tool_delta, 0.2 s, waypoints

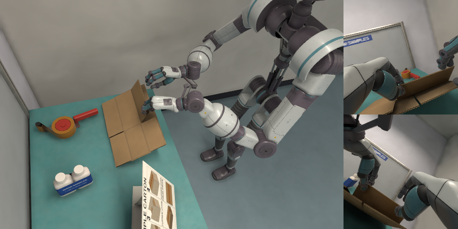R -3 957 926, -79 55 -26, -51 -83 -22, 26, tips 22 35 153, 30 82 155, 6 81 155. L -15 982 773, -56 81 17, 81 51 28, 0, tips 22 -50 153, 30 -67 154, 6 -68 155. Base. Camera 1137, 9 79 61, 99 -11 0

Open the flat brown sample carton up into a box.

R500500500500500500499t500500500i500500500m500500500 L505472483485500495500t504469486i498519491m500511495
